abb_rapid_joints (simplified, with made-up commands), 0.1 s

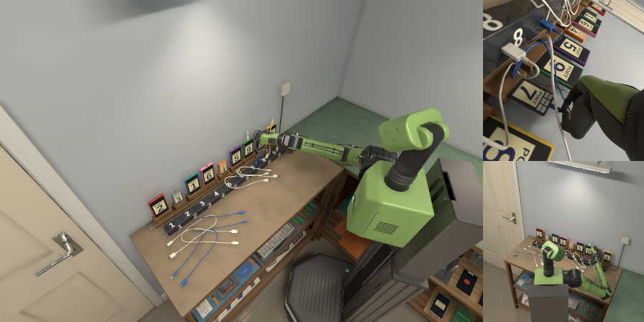R joints 3 48 107 -31 -38, 594 -450 155, 67 -73 -13, 74 67 0, 0, tips 12 39 107, 19 52 110, 7 45 64, -10 42 56. Torso joints 676. Base. Camera 322 598 1041, 24 -66 -72, -95 -32 -3
MoveAbsJ [3.4,47.6,107.2,-31.4,-37.6], v10, fine, tool0;
g_MoveTo 0.0;
Set_thumb [11.9,39.2,107.4];
Set_index [18.8,51.7,109.8];
Set_middle [6.7,45.1,63.6];
Set_ring [-9.9,42.4,56.5];
Set_torso [675.7];
Set_base [0.0,0.0,0.0];

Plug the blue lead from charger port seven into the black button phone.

MoveAbsJ [3.4,47.3,106.4,-30.9,-38.0], v40, fine, tool0;
Set_thumb [20.9,62.7,90.8];
Set_index [24.8,29.3,90.4];
Set_middle [6.7,45.2,63.5];
Set_ring [-9.9,42.5,57.1];
